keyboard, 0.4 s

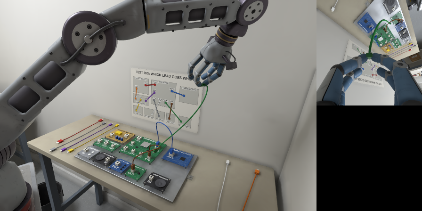R 151 131 615, -24 86 46, -92 -6 -38, 6, tips 18 -10 145, 18 12 145, -18 25 147, -18 -24 147. Base. Camera 531, 1 35 94, 100 -3 0

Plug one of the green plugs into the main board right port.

> d25 f8 w3 l2 x6
